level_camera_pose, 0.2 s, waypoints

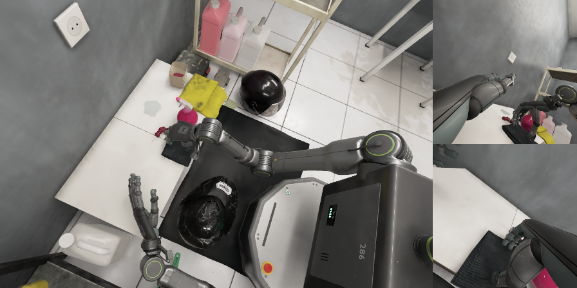R -39 883 346, 0 100 0, -93 0 38, 62, tips 18 16 148, 25 95 149, 5 96 149, -15 97 145, -33 99 130. L -87 805 128, 40 20 89, 75 49 -45, 44, tips 82 -104 103, 39 -160 125, 7 -172 132, -26 -163 126, -56 -137 110. Camera 1166, 13 92 37, 99 -14 0
R490721336500600500407500538062t500500500i500500500m500500500r500500500l500500500 L478701282540520589575549455044t500500500i500500500m500500500r500500500l500500500

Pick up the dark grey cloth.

Rl500501500 Li500499500r500501500
